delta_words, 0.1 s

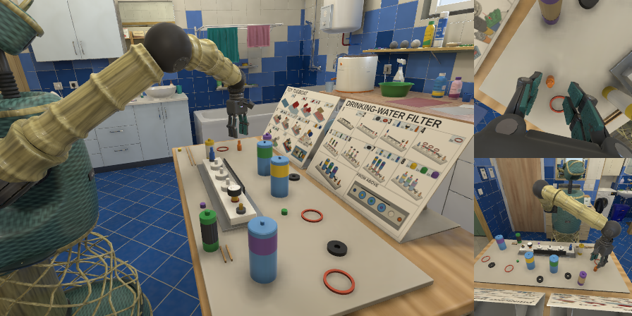R -11 329 1138, 0 100 0, -75 0 -66, 50. Base. Camera 431, -2 37 93, 100 5 0

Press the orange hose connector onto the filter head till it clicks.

R right 1 down 6 away 5 tipaway 0 B500500500
